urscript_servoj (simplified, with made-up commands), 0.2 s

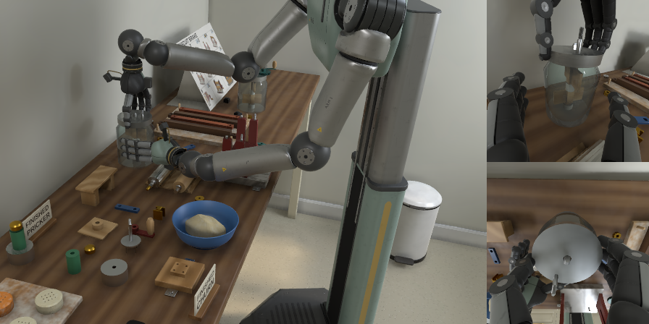R joints 34 -1 -13 74 21 -109 96, 637 -176 160, 0 0 -100, -26 -97 0, 99, tips 0 -60 145, 23 52 147, 0 57 147, -23 52 146. L joints 12 2 -27 65 -27 12 90, 600 -116 100, 61 -79 -9, -79 -61 1, 126, tips 0 76 145, 23 -74 147, 0 -74 147, -23 -74 147. Torso joints 927. Base. Camera 474 1311 792, -11 -88 -47, -99 10 6
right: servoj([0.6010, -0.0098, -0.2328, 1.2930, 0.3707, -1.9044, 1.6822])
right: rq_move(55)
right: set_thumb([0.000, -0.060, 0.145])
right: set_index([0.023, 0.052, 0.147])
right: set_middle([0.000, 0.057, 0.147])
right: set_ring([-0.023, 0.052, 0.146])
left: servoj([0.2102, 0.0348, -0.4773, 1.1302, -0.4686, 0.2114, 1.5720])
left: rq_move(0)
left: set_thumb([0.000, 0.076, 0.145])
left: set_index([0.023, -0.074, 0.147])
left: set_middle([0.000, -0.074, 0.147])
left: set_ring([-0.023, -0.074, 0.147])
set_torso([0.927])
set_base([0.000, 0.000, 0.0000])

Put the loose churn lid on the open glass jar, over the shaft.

right: servoj([0.6121, -0.0008, -0.2822, 1.2679, 0.5042, -1.9025, 1.9544])
right: rq_move(85)
right: set_thumb([0.000, -0.032, 0.145])
right: set_index([0.023, 0.037, 0.147])
right: set_middle([0.000, 0.043, 0.148])
right: set_ring([-0.023, 0.038, 0.147])
left: servoj([0.2125, 0.0341, -0.4775, 1.1259, -0.4689, 0.2131, 1.5720])
set_base([0.000, 0.000, 0.0002])
